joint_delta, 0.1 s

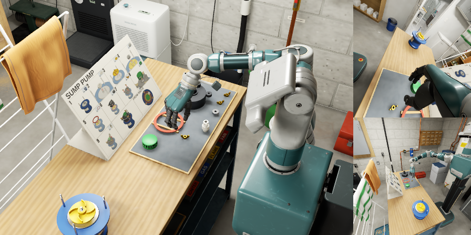R joints 67 80 -77 97 118 -61 -66, 462 -327 141, 0 0 -100, 33 94 0, 40, tips 15 20 124, 24 74 125, 6 74 125, -10 40 66, -21 39 59. Torso joints 758. Base. Camera -16 620 1194, 33 -64 -70, -89 -45 -1

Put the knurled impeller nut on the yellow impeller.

R469526510414559444359501t500500500i500500500m500500500r500500501l500500500 B500500500
